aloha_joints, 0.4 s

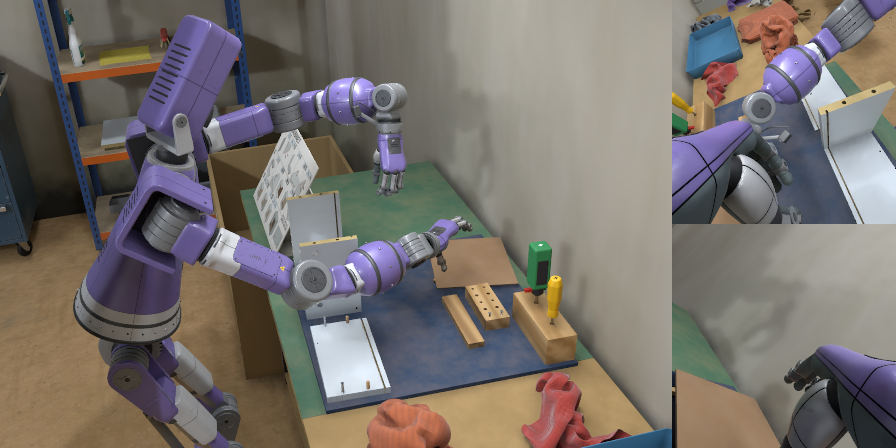R joints 72 12 -48 52 82 -20 -48, 719 7 958, 51 33 -80, 57 57 60, 96, tips 15 -12 123, 21 106 124, 4 106 125, -12 107 121. L joints 116 17 -82 55 106 -96 -37, 545 67 1136, -21 34 -92, -11 92 37, 24, tips 15 -28 125, 21 -66 125, 4 -67 125, -12 -67 121. Torso joints 481. Base. Camera 154 -1611 1999, 14 86 -49, 98 -20 -6
[2.031, 0.288, -1.432, 0.960, 1.851, -1.670, -0.644, 0.25, 0.015, -0.028, 0.125, 0.021, -0.066, 0.125, 0.004, -0.067, 0.125, -0.012, -0.067, 0.121, 1.260, 0.215, -0.837, 0.911, 1.436, -0.345, -0.831, 1.00, 0.015, -0.012, 0.123, 0.021, 0.106, 0.124, 0.004, 0.106, 0.125, -0.012, 0.107, 0.121, 0.481, 0.000, 0.000, 0.000]

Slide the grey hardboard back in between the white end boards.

[2.010, 0.067, -1.487, 0.575, 1.776, -1.797, -1.103, 0.25, 0.015, -0.028, 0.125, 0.021, -0.066, 0.126, 0.004, -0.066, 0.125, -0.012, -0.066, 0.121, 1.226, 0.093, -0.683, 0.701, 1.686, -0.371, -1.300, 1.00, 0.016, -0.012, 0.123, 0.021, 0.106, 0.124, 0.004, 0.107, 0.125, -0.012, 0.107, 0.122, 0.481, 0.000, 0.000, 0.000]
